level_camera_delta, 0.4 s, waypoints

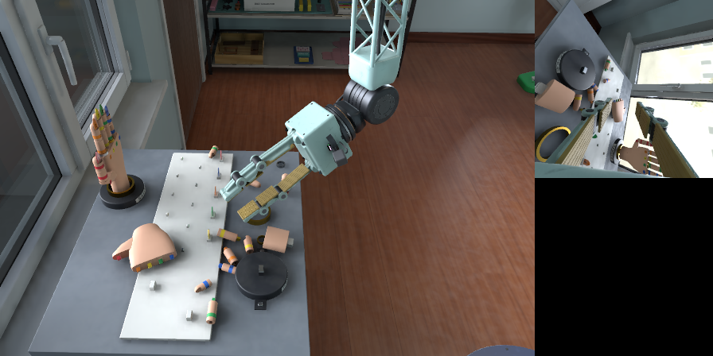R -48 615 608, -78 43 -45, -46 -89 -6, 59. Base. Camera 1544, 0 67 74, 100 -1 0

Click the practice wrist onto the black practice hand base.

R504510478464538477500
